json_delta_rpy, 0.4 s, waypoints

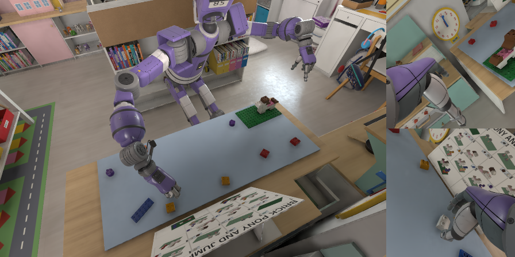R 496 -590 52, 0 0 -100, 97 26 0, 50, tips 15 14 125, 24 80 125, 7 79 125, -10 40 66. L 500 311 162, 0 0 -100, -90 43 0, 71, tips 15 12 123, 15 -104 124, 6 -44 74, -10 -41 66. Base. Camera 789 -665 753, -51 38 -77, 65 76 -5

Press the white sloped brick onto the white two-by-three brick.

{"right": {"position": {"x": 1.1, "y": 1.0, "z": -23.4}, "rotation": {"roll": 0.0, "pitch": 0.0, "yaw": -1.0}, "grip": 0.39, "thumb": {"thumb_x": 0.1, "thumb_y": 7.1, "thumb_z": 0.0}, "index": {"index_x": 0.0, "index_y": -8.2, "index_z": 0.6}, "middle": {"middle_x": 0.0, "middle_y": -7.4, "middle_z": 0.0}, "ring": {"ring_x": -0.1, "ring_y": 0.5, "ring_z": -0.3}}, "left": {"position": {"x": 0.2, "y": 0.0, "z": 0.2}, "thumb": {"thumb_x": -0.1, "thumb_y": -0.3, "thumb_z": 0.1}, "index": {"index_x": -0.1, "index_y": -2.0, "index_z": -0.2}, "middle": {"middle_x": 0.0, "middle_y": 0.0, "middle_z": -0.1}, "ring": {"ring_x": 0.0, "ring_y": 0.0, "ring_z": -0.1}}}
